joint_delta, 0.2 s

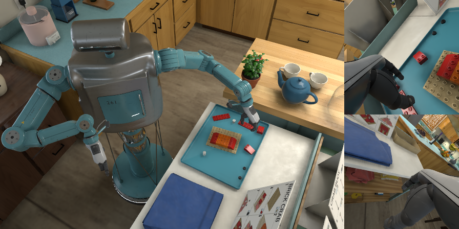R joints 71 45 -90 144 -151 92 -93, 352 -122 983, 0 0 -100, 99 16 0, 54, tips 15 0 124, 16 95 125, 6 43 74. L joints -40 39 50 108 51 -64 14, 232 604 891, -8 -9 -99, -82 -56 12, 29, tips 15 -17 124, 15 -77 125, 6 -44 74. Torso joints 366. Base. Camera 1050 115 2130, -62 8 -78, 19 98 -6

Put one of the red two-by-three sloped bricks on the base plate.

R500500500500500500500501t500500500i500500500m500500500 L539518506442440461600501t500500500i500500500m500500501 B500500500
